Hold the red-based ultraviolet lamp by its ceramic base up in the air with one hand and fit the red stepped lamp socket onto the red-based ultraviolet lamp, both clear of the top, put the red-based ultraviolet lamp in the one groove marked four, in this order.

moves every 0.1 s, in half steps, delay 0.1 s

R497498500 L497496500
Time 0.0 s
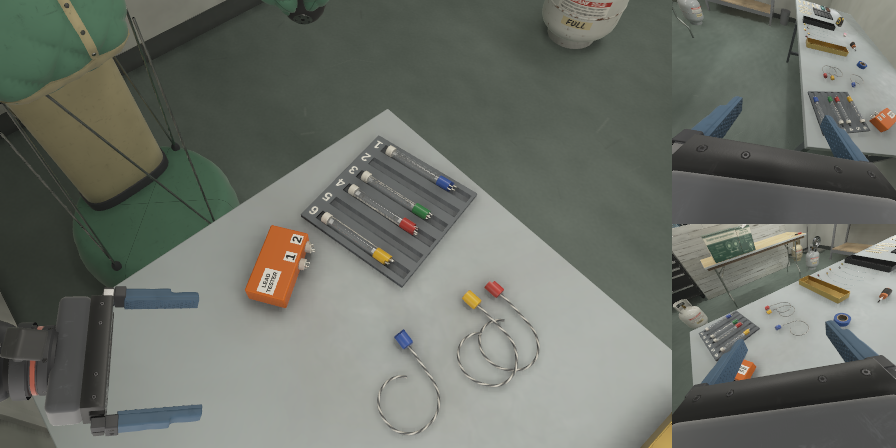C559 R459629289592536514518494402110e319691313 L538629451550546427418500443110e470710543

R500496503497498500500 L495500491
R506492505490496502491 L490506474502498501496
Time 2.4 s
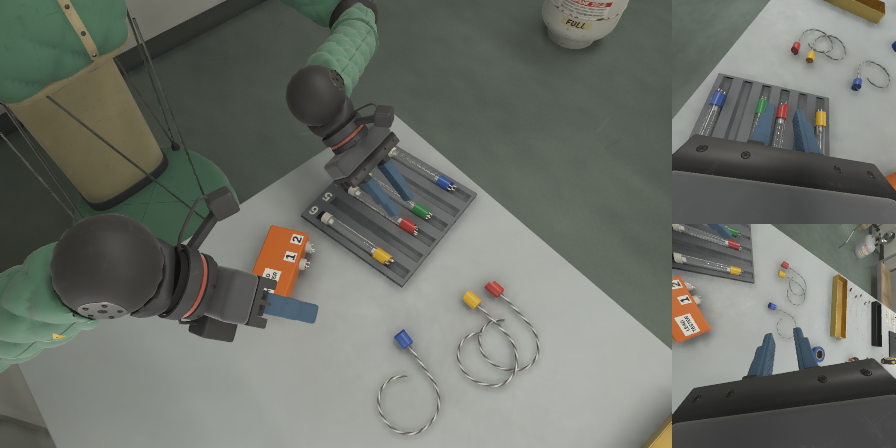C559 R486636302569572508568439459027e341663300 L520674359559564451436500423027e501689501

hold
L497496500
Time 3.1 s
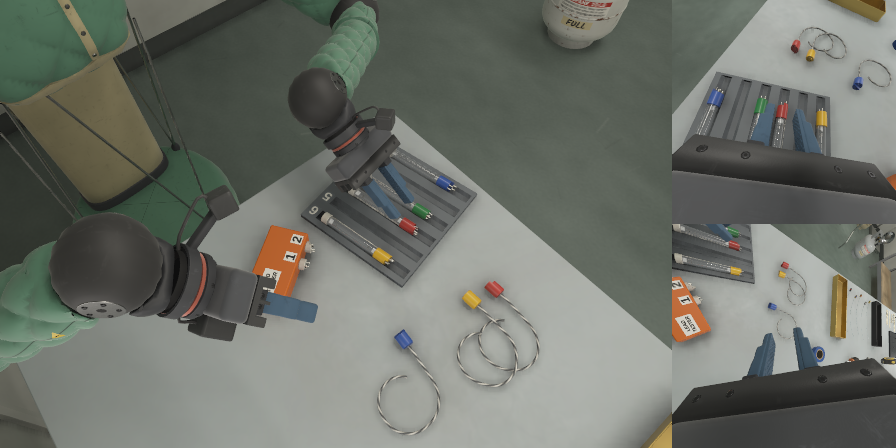C559 R485636302569572508568439459027e341663300 L520674359559564450436500423027e501689501

hold
hold
L504508495e505494494
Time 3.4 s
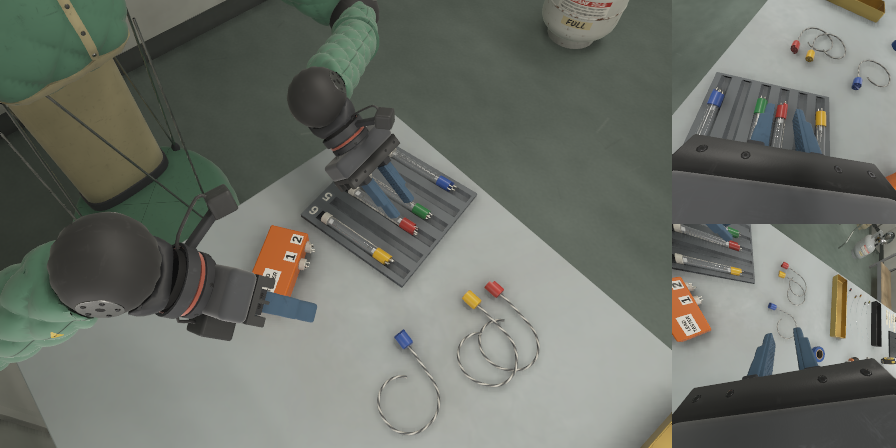C559 R485636303569572508568439459027e341663300 L520674359559564450436500423027e501689501

L509520489e509488495
L513526487e511484496
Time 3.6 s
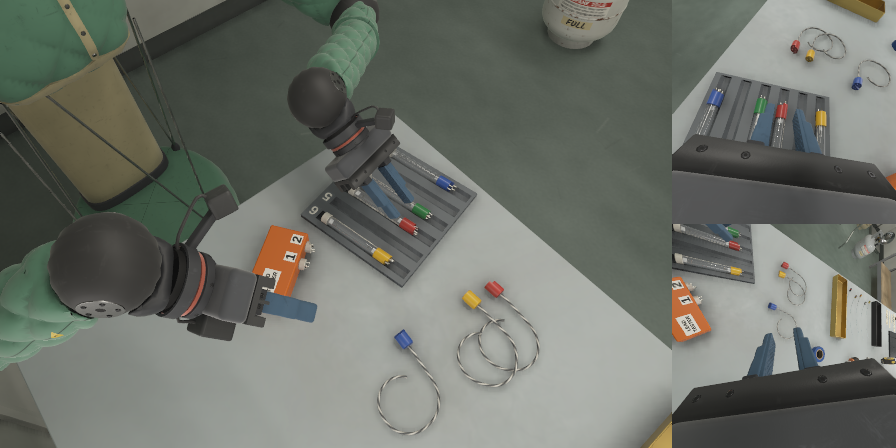C559 R485636303569572508568439459027e341663300 L520675359559564451436500423027e502688501

L510528490500498500500e510486498
L508522494e508488496
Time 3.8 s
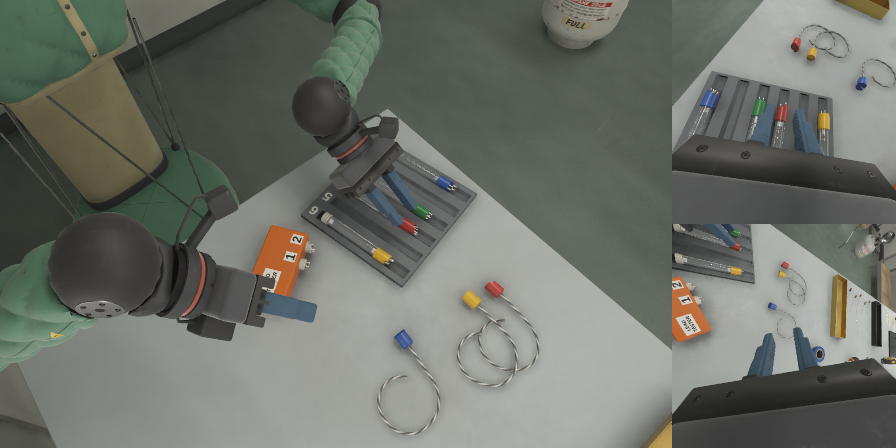C559 R485636302569572508568439459027e341663300 L522678357559564451436500423027e503687502

L505518494e505492497
L503508497
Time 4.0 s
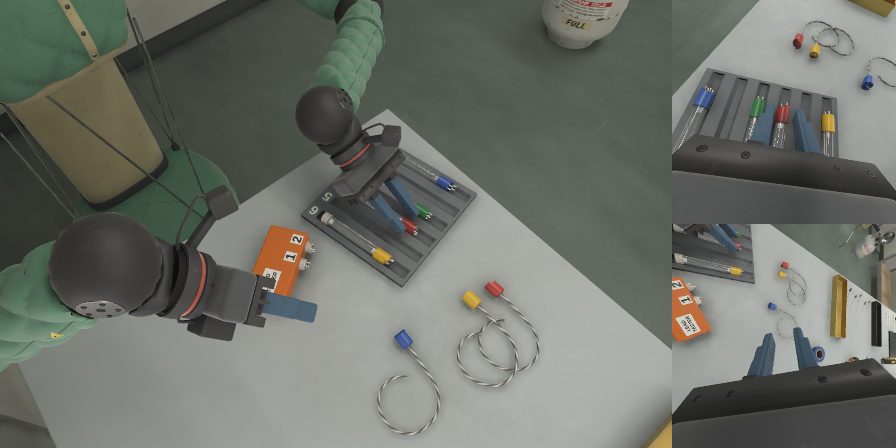C559 R485636303569572508568439459027e341663300 L523681356559564451437500423027e504685502

hold
hold
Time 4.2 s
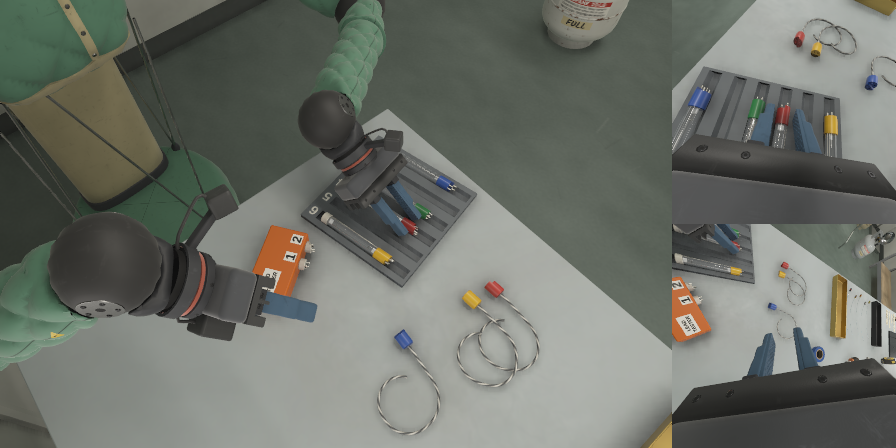C559 R485636303569572508568439459027e341663300 L523682356559564451437500423027e504685503

hold
L497496500500500500473
hold
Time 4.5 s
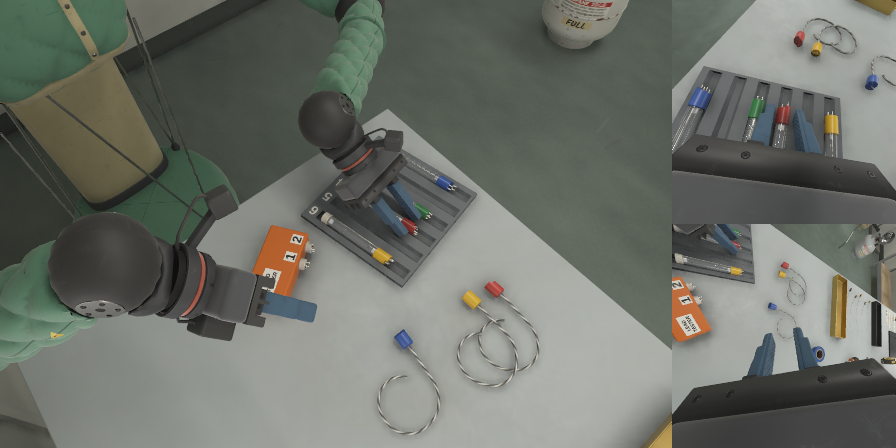C559 R485636303569572508568439459027e341663300 L523682356559564451437500423027e504685503

hold
hold
